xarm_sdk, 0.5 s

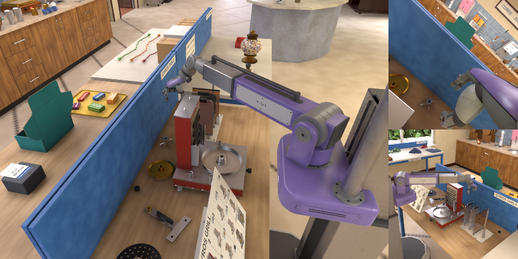R 674 -362 325, 0 1 -100, 100 8 0, 61, tips 15 9 122, 23 86 123, 7 86 123, -8 31 78, -18 32 71. Base. Camera 287 808 1021, 19 -79 -59, -97 -23 -1
arm.set_servo_cartesian([673.8, -362.4, 324.5, -179.8, -0.5, 94.6])
arm.set_gripper_position(559)
arm.move_thumb(15.1, 9.4, 122.1)
arm.move_index(23.5, 85.6, 123.0)
arm.move_middle(6.6, 85.7, 122.8)
arm.move_ring(-8.5, 31.4, 78.2)
arm.move_little(-18.3, 32.3, 70.5)
base.move(0.0, 0.0, 0.0)

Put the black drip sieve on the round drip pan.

arm.set_servo_cartesian([696.3, -245.5, 348.8, -179.9, -0.2, 77.3])
arm.set_gripper_position(557)
arm.move_thumb(15.1, 9.3, 122.0)
arm.move_index(23.7, 86.2, 123.0)
arm.move_middle(6.6, 85.4, 122.8)
arm.move_ring(-8.6, 31.8, 77.7)
arm.move_little(-17.4, 32.0, 70.9)
base.move(-0.1, 0.0, 0.0)
